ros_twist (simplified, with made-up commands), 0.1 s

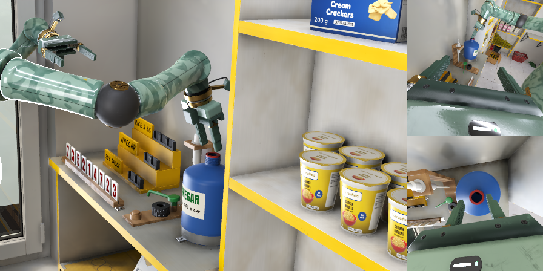R 590 -344 1076, 32 0 -95, 2 -100 0, 50. L 444 153 1219, 25 -93 -28, -97 -24 -5, 110. Base. Camera -298 -1544 1539, 56 78 -28, 82 -57 5

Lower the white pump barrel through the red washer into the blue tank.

right_twist: {linear: {x: 0.023, y: 0.153, z: 0.050}, angular: {x: 0.09, y: -0.03, z: 0.17}}
right_gripper: {position: 0.047}
left_twist: {linear: {x: 0.000, y: 0.000, z: 0.000}, angular: {x: 0.00, y: 0.00, z: 0.00}}
left_gripper: {position: 0.110}
cmd_vel: {linear: {x: 0.000, y: 0.000}, angular: {z: 0.00}}
